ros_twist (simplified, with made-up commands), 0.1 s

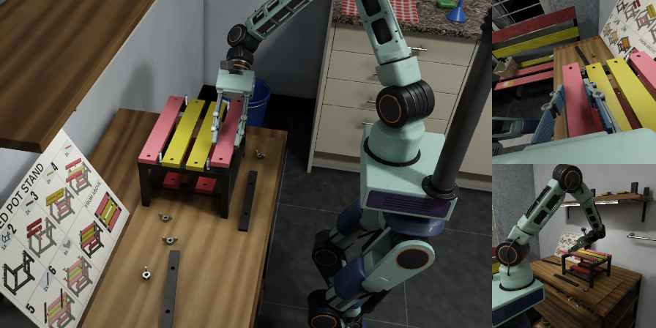R 463 88 216, 0 81 -59, 100 0 0, 44. Base. Camera 279 1202 1064, 9 -77 -64, -99 -16 5

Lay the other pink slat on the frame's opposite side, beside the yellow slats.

twist: {linear: {x: -0.001, y: 0.001, z: -0.013}, angular: {x: 0.02, y: 0.00, z: -0.09}}
gripper: {position: 0.033}
cmd_vel: {linear: {x: 0.000, y: 0.000}, angular: {z: 0.00}}
